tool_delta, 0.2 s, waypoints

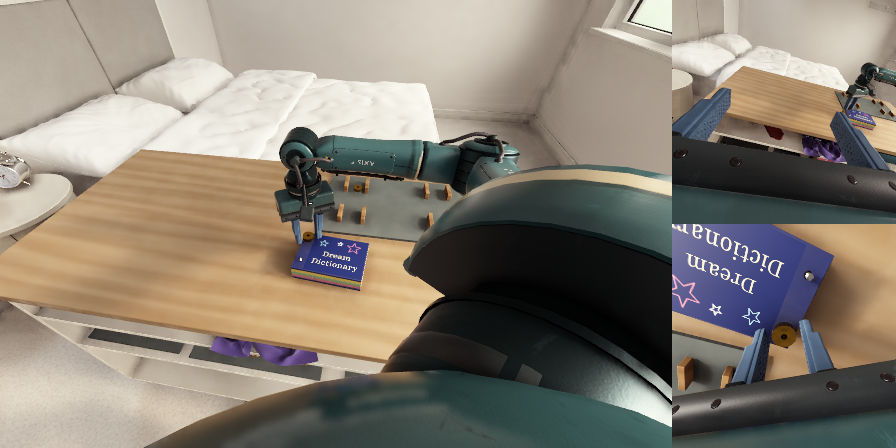R -62 447 430, 0 100 -2, -93 -1 -37, 35. L -517 191 -90, 8 7 99, 100 1 -8, 110. Base. Head -45 44. Camera 502, 0 69 72, 100 0 0

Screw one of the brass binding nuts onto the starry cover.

R500499500501500409500 B500500500 E500500
